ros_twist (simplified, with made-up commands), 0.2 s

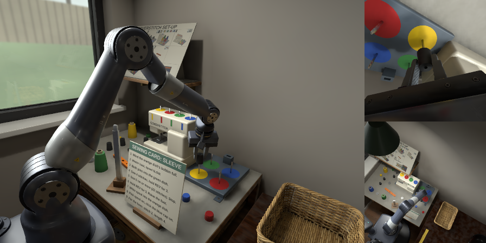R 572 -84 106, 22 21 -95, -71 70 -1, 28. Base. Camera -62 -491 520, 73 59 -33, 64 -77 4

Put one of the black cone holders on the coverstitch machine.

twist: {linear: {x: 0.001, y: 0.000, z: -0.068}, angular: {x: 0.00, y: 0.00, z: 0.00}}
gripper: {position: 0.022}
cmd_vel: {linear: {x: 0.000, y: 0.000}, angular: {z: 0.00}}
